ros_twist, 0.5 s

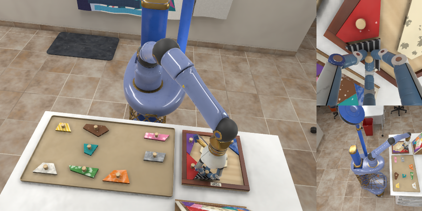R 561 276 960, 1 0 -100, -24 97 -1, 8, tips 0 -13 146, 11 6 146, -10 6 146. Base. Camera 1047 68 1788, -70 0 -72, -8 99 7

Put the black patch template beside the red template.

twist: {linear: {x: 0.000, y: 0.003, z: -0.011}, angular: {x: -0.02, y: 0.01, z: -0.09}}
gripper: {position: 0.000}
thumb: {thumb_x: 0.000, thumb_y: 0.000, thumb_z: 0.000}
index: {index_x: 0.000, index_y: 0.000, index_z: 0.000}
middle: {middle_x: 0.000, middle_y: 0.000, middle_z: 0.000}
cmd_vel: {linear: {x: 0.000, y: 0.000}, angular: {z: 0.000}}
